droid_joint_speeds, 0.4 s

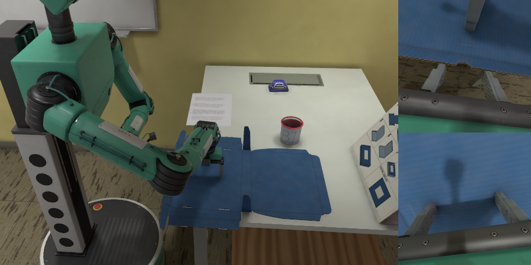R joints 71 19 -102 96 70 -74 -8, 507 -15 15, 0 0 -100, 100 -2 0, 100. L joints 16 18 -84 120 -31 -97 78, 352 -12 16, 75 -1 -66, -2 -100 0, 60. Torso joints 627. Base. Camera 590 -1125 1030, -8 80 -59, 100 8 -2

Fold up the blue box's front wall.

[0.00, 0.01, 0.00, 0.01, 0.00, 0.00, 0.00, 0.09, 0.09, -0.01, 0.08, -0.01, 0.14, 0.01, -0.05, 0.45, 0.001, 0.000, 0.000, 0.000]
